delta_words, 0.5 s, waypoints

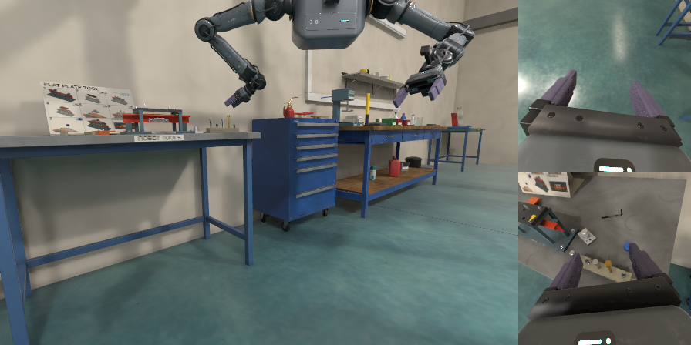R -162 -153 1522, -80 54 27, 32 0 95, 83. L 480 -93 823, -62 62 -49, -54 12 83, 94. Base. Camera 869, 0 16 99, 100 1 0

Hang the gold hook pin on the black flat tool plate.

R down 21 tipaway 0 close 51 L right 0
